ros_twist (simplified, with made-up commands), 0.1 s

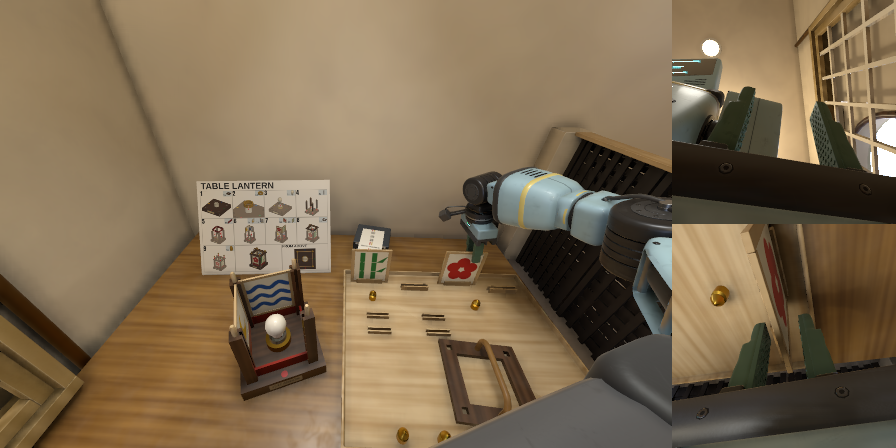R 502 -565 973, -10 -13 -99, 94 -33 -5, 27. L 118 266 1051, 48 5 88, 4 100 -7, 52. Base. Camera 104 -26 1455, 78 -25 -57, -30 -95 0

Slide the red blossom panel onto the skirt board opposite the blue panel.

right_twist: {linear: {x: 0.000, y: 0.000, z: 0.000}, angular: {x: 0.00, y: 0.00, z: 0.00}}
right_gripper: {position: 0.003}
left_twist: {linear: {x: 0.000, y: 0.000, z: 0.000}, angular: {x: 0.00, y: 0.00, z: 0.00}}
left_gripper: {position: 0.052}
cmd_vel: {linear: {x: 0.000, y: 0.000}, angular: {z: 0.00}}
